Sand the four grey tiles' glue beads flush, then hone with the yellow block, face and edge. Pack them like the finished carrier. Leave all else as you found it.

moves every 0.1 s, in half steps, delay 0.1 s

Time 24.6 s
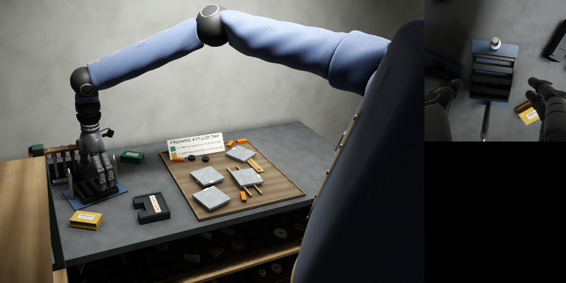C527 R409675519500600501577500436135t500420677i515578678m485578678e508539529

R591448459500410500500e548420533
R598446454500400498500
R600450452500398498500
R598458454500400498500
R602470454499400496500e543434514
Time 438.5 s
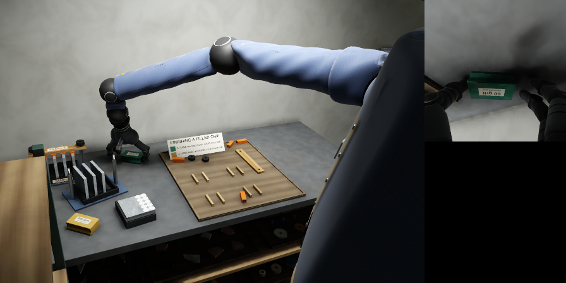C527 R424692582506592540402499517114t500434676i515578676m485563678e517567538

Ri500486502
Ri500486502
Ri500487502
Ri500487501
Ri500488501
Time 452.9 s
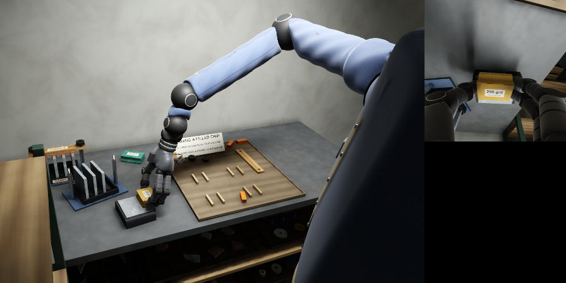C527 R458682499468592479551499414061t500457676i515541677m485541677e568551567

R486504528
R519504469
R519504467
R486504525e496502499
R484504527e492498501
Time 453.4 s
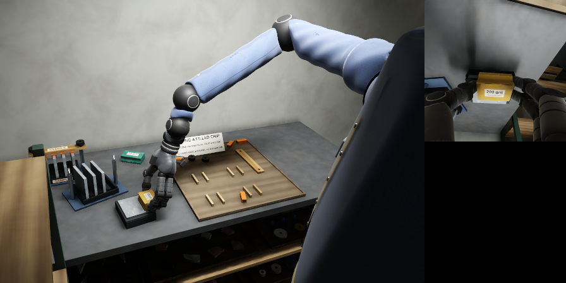C527 R457682499468592479551498414061t500457676i515542677m485541677e568552567

R517504469e496506499
R527504453
R507504493
R491504518
R492504515
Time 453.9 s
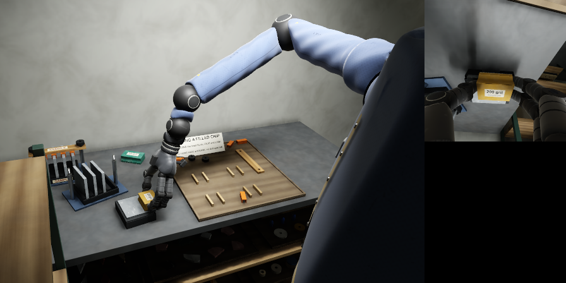C527 R458682499468592479551499414061t500457676i515542677m485541677e568552567

hold
hold
R500500500
R500478498
R497454496
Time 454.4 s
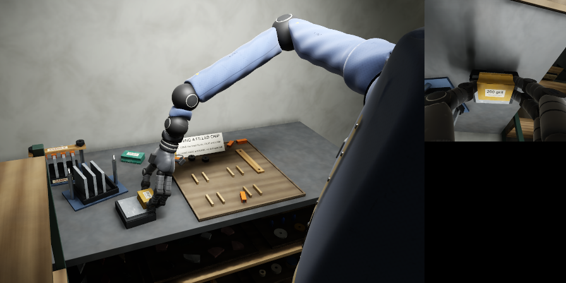C527 R457680501468592479551498414061t500457676i515542677m485541677e568551567

R497440494e504466499
R497442496
R499462496
R501480496
hold
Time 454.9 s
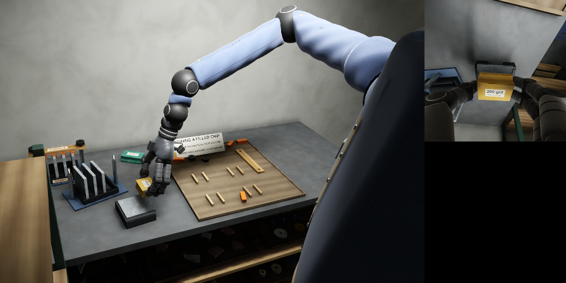C527 R456670500468593480551499414061t500457676i515542677m485541677e570545567

R500494498
R500496498
hold
hold
R517496507492500513500e557508515
R535496517484500529500e622530530
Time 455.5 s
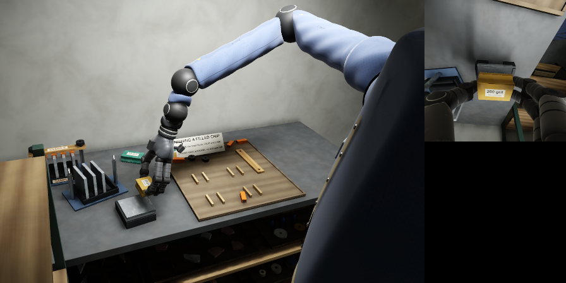C527 R456670500467592479551499414061t500457676i515542677m485541677e574545568

R546494525480500538500e657554530
R546494525478500540500e659562522
R542494526478502540500
R542498524473506537500
R540498522461516532500
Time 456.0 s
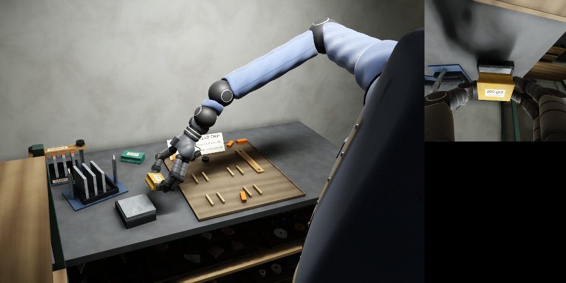C527 R466668507440571464550499414061t500457676i515542677m485541677e612558573

R535500519448530518500
R526500514436544490500e560528493
R515498508428552469500e530514495
R506498501427552461500e516508498
R506502499429552460500
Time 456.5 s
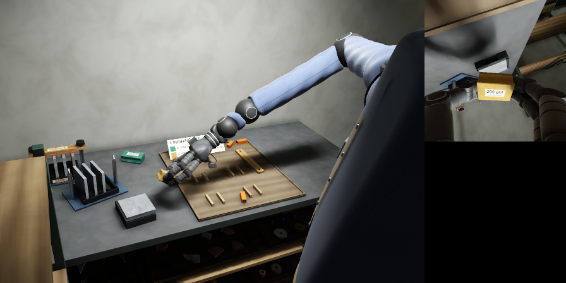C527 R473668511427553457514450415061t500457676i515542677m485541677e627565571

R504500499429552459500
R504502499429550459500
R502500500427550461500e506506499
R502502498427552461500
R502502498427552461500
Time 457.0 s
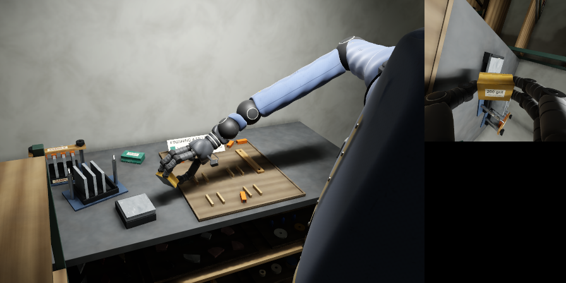C527 R473669511427552457451415480061t500457676i515542677m485541677e629568571

R502502498427550461500
R502502498427550461500
R502502498427550459500e504506499
R502502498427550459500
R502504498427550461500
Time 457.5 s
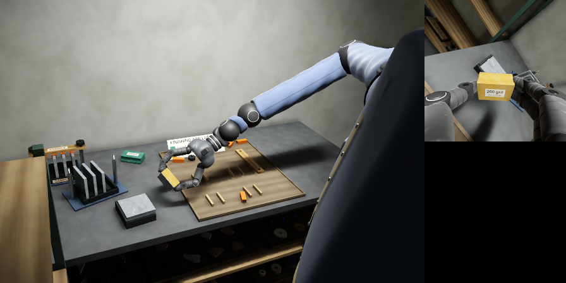C527 R474670512426551456433454559061t500457676i515542677m485541677e630571570

R504510497427548463500
R510532498442534479500e499524496
R516558498463520498500
R512560498483512505500
R508550497
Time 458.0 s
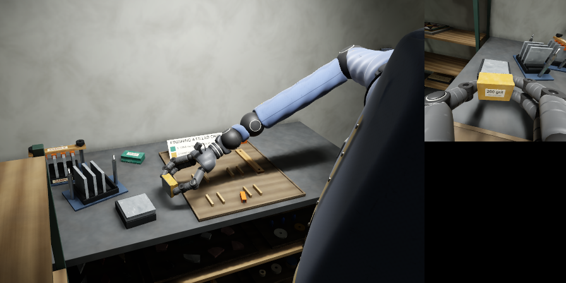C527 R476680511422544455449498586061t500457676i515542677m485541677e631578569

R502530500
R502512498500500502500
R502502498
R501500496
hold
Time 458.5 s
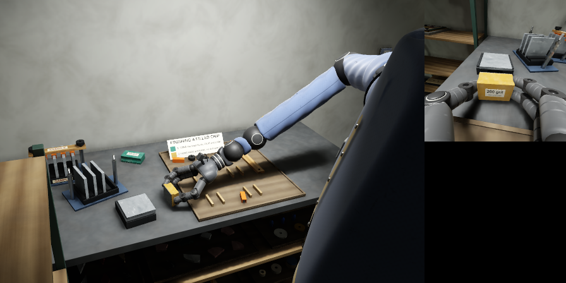C527 R476686512421543456450498587061t500457676i515542677m485541677e630581569

hold
hold
R484498488
R468500477
R457502470502500498500e454512503
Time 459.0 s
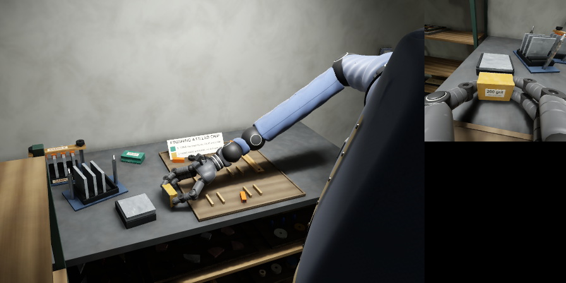C527 R472686509421543455450498587061t500457676i515542677m485541677e626582569

R457500470502502498500e454508503
R463498473
R472500478
R479498483
R484496486
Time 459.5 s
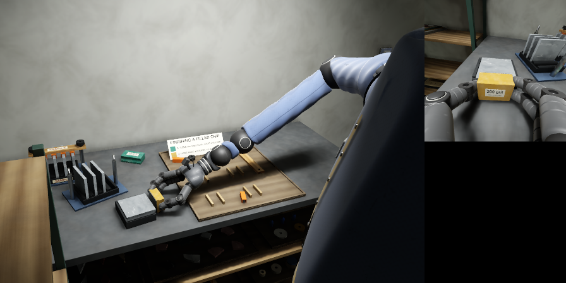C527 R463687503421544456451498587061t500457676i515542677m485541677e616585569

hold
hold
hold
R506498477
R513498468
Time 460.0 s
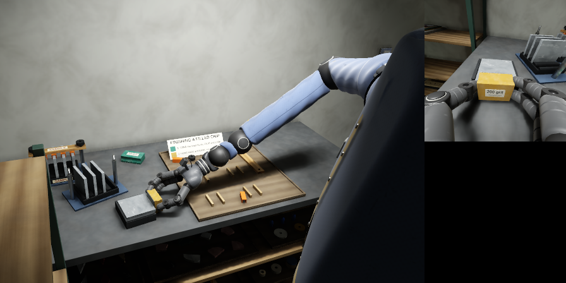C527 R463687502421544457451498587061t500458675i515542677m485541677e616585569

R492496503
R470496541
R489496508e492496501
R518498459
R503496483
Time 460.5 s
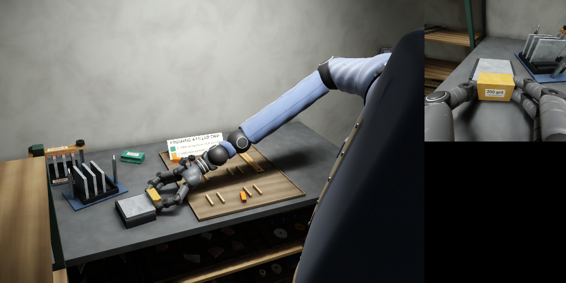C527 R464687501421544456451498587061t500457676i515542677m485541677e616585569

R476494530
R491496505
R516498459e504502499
R504498485
R476494530
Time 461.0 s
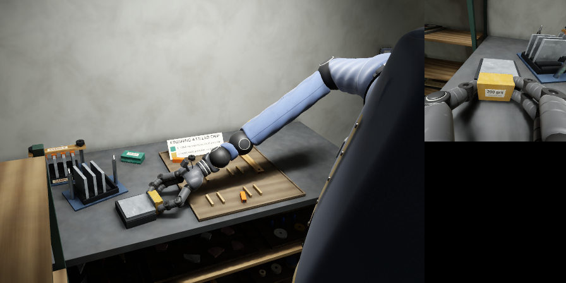C527 R463687503421544457451498587061t500457676i515542677m485541677e616585569

R491496505
R516496459
R504496485
R476496530e484496502
R491496505e490496502
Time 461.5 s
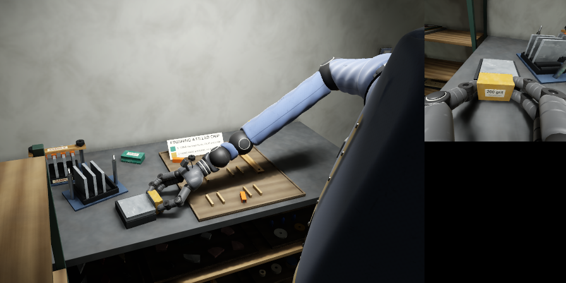C527 R462687505421544456451498587061t500457676i515542677m485541677e615585569

R518496459e506502499
R504496485
R477496532
R491496505
R518496459
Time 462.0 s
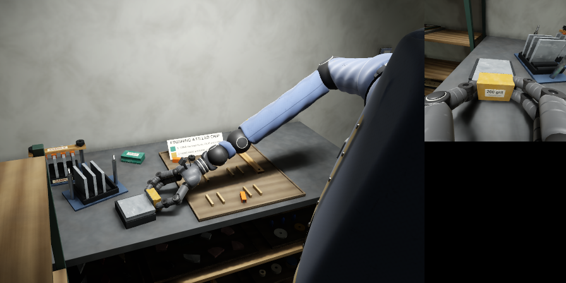C527 R462687504421544456451498587061t500457676i515542677m485541677e615585569

R504496485
R479496532e486494502
R491496507
R518498461
R506496485t500519497m500479496
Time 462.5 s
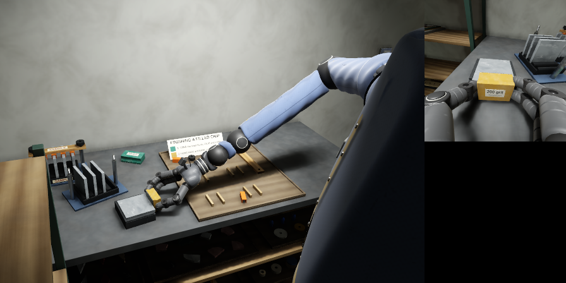C527 R463687501421544457451498587061t500457676i515542677m485541677e616586569

R479496532
R493496507
R520498460t500521496m500481496e506502499
R504498487e496498501
R477496532
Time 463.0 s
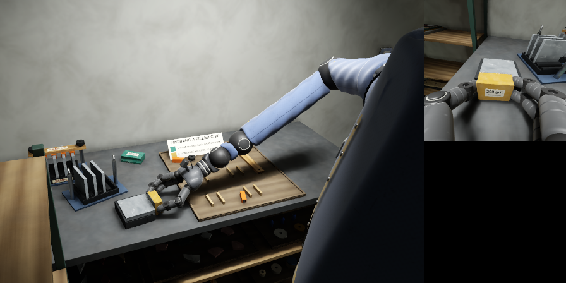C527 R462687503421544457451498587061t500456676i515541677m485540677e616585569

R493496507
R520496460
R504496487
R477496534e486496502
R493496507e492496501
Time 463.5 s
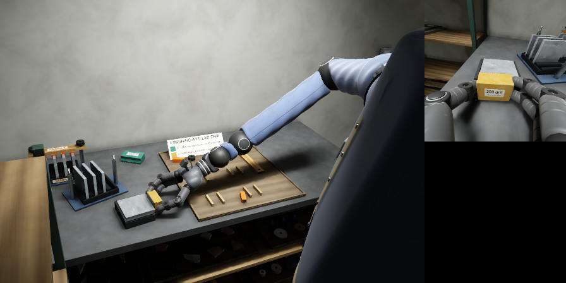C527 R461687504421544456451498587061t500456676i515541677m485540677e615585569

R518498461
R504496485
R479494532
R493496507
R518498461
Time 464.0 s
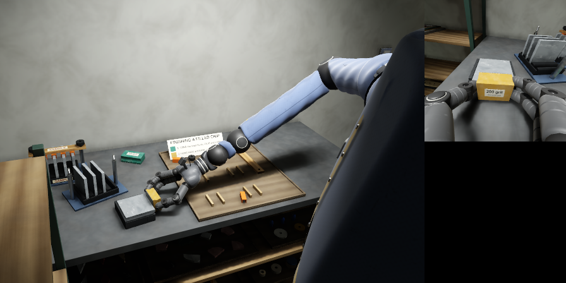C527 R462687503422544456450498587061t500457676i515541677m485540677e615586569

R504498485e498498500
R479496532
R491496507
R520498456
R515496467
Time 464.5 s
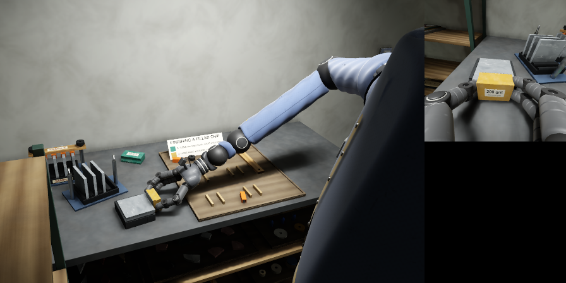C527 R464687500421544456451498587061t500457676i515541677m485540677e616586569

R493494505
R487496518
hold
hold
R498496498
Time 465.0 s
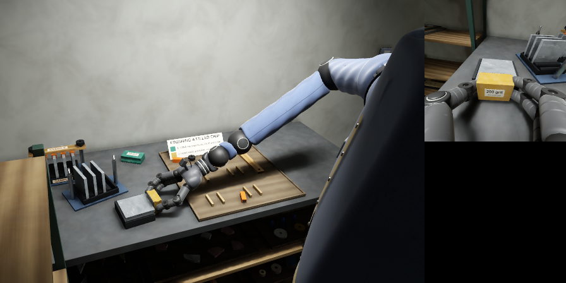C527 R462687503421544456451498587061t500457676i515541677m485540677e616586569

hold
R499496494
R507496479
R511498470e498500500
R491496505
R470496541
R489496508
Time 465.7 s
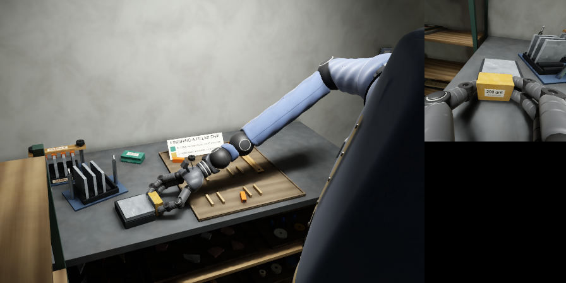C527 R461687504421544456451498587061t500457676i515541677m485540677e615585569

R518496461
R504496485e498500500
R477496532
R489496508
R516498461
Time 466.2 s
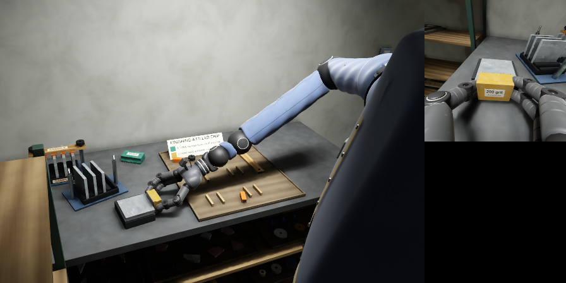C527 R461687505421544456451498587061t500457676i515541677m485540677e615585569

R504496485
R479494532
R491496505e492496501
R518498459
R504496485
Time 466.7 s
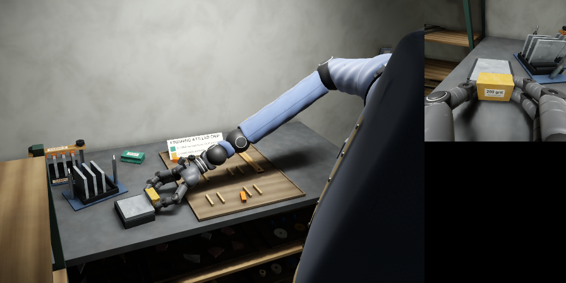C527 R462687503421544456451498587061t500457676i515541677m485540677e616586569

R479496534
R491496507
R520498458e506502499
R506496485e498498500
R479496534
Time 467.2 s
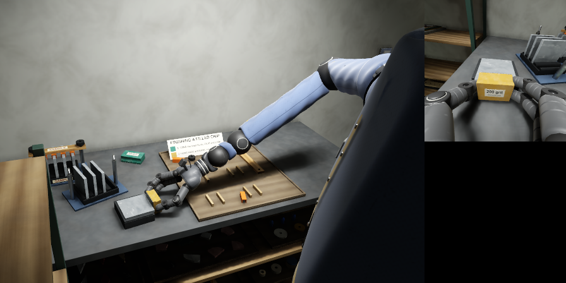C527 R463687501421544457451498587061t500457676i515541677m485540677e615586569

R493496509
R520498460
R504496487
R479496534e486494502
R493496507
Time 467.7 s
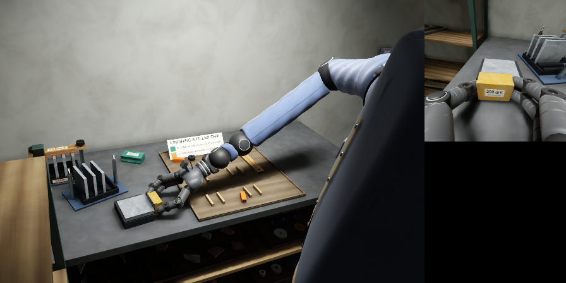C527 R462687503421544457451498587061t500457676i515541677m485540677e615586569

R520498460
R504496487
R477496534
R493498507
R520498460e504500499
